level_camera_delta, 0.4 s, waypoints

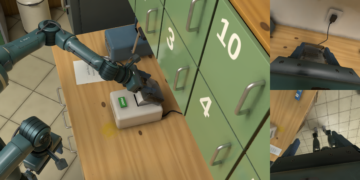R -220 1001 454, 0 100 0, -45 0 -89, 110. L 109 1134 883, 78 59 20, 25 -1 -97, 68. Camera 2199, 3 80 60, 100 -4 0

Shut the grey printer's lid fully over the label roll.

R500500500 L455537489495500519500
